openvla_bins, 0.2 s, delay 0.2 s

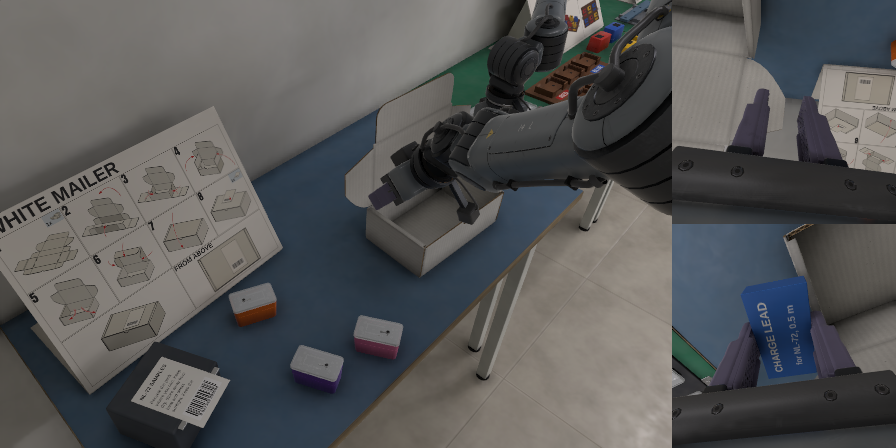R 314 -139 1096, 0 73 68, -88 32 -34, 49. L 83 -48 884, -41 26 87, -76 43 -49, 30. Base. Camera 1563, 0 -73 -68

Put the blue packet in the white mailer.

101 143 112 129 118 118 123 128 128 128 128 128 128 81 128 128 128
